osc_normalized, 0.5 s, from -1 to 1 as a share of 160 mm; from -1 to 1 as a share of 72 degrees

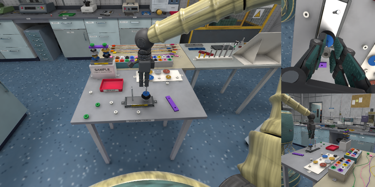R 656 -196 164, 1 0 -100, 97 -24 1, 18. Camera 130 -24 595, 70 -20 -68, -28 -96 0

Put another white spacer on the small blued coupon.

[0.001, -0.001, -0.036, 0.000, 0.000, 0.000, 0.81]
